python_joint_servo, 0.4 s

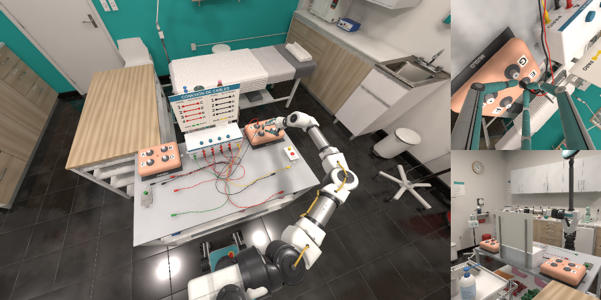R joints 109 66 -107 60 -60 53 143, 769 -493 160, 59 24 -77, 71 28 64, 17, tips 0 -26 199, 8 4 200, -8 5 200. Torso joints 262. Base. Camera 146 -30 973, 53 -14 -84, -27 -96 -1
arm.servo_j([1.894, 1.157, -1.869, 1.051, -1.049, 0.924, 2.493])
arm.gripper.move(0.017)
arm.move_thumb(0.000, -0.026, 0.199)
arm.move_index(0.008, 0.004, 0.200)
arm.move_middle(-0.008, 0.005, 0.200)
torso.move(0.262)
base.move(0.000, 0.000, 0.000)

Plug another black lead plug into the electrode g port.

arm.servo_j([1.872, 1.168, -1.855, 1.048, -1.010, 0.923, 2.474])
arm.gripper.move(0.002)
arm.move_index(-0.001, 0.003, 0.198)
arm.move_middle(0.001, 0.004, 0.197)
